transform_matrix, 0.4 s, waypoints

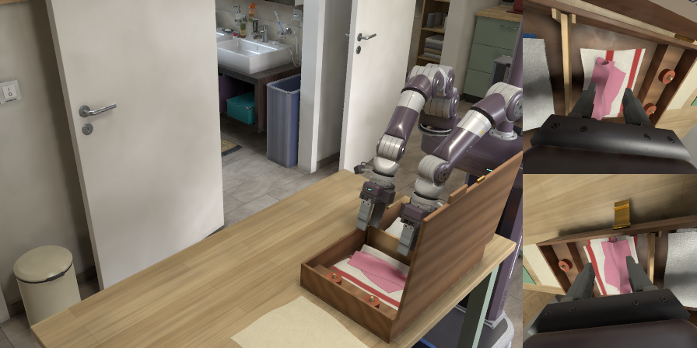R 634 -56 128, 30 0 -95, -95 0 -30, 57. L 635 78 114, 30 0 -95, 95 0 30, 48. Base. Camera 1703 632 953, -61 -64 -47, -73 69 0
right matrix: -0.003 -0.954 0.301 0.634 -1.000 0.003 -0.001 -0.056 0.000 -0.301 -0.954 0.128; gripper: 0.057
left matrix: 0.002 0.954 0.300 0.635 1.000 -0.002 0.000 0.078 0.000 0.300 -0.954 0.114; gripper: 0.048
base: 0.000 0.000 0.000

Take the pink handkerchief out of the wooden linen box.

right matrix: -0.003 -0.954 0.301 0.635 -1.000 0.003 0.000 -0.055 0.000 -0.301 -0.954 0.128
left matrix: 0.002 0.962 0.273 0.636 1.000 -0.002 -0.001 0.080 0.000 0.273 -0.962 0.103; gripper: 0.051
base: 0.000 -0.001 0.000
